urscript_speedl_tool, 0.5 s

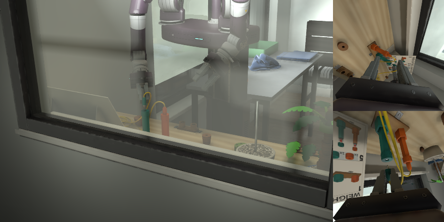R -111 561 1690, 11 62 -78, 99 -1 14, 16. L 120 485 1643, -68 67 -30, -61 -74 -28, 49. Base. Camera 766, -1 34 94, 100 3 0

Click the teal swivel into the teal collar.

speedl(in_tool([0.030, 0.003, 0.022, 0.01, -0.01, -0.01]), a=5) # right
rq_move(234) # right
speedl(in_tool([0.000, 0.000, 0.000, 0.00, 0.00, 0.00]), a=5) # left
rq_move(122) # left
set_base([0.000, 0.000, 0.000])
